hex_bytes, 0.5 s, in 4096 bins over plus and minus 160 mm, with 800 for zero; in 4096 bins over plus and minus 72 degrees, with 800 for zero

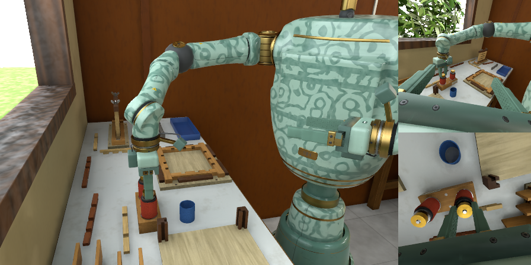R -122 418 668, 0 100 0, 24 -1 -97, 27. L 217 201 571, -81 7 58, 58 9 81, 110. Base. Camera 527, 1 36 93, 100 -2 0

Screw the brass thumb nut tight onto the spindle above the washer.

7FD7F980E8057FFE30FF0800800800800800800000800800800
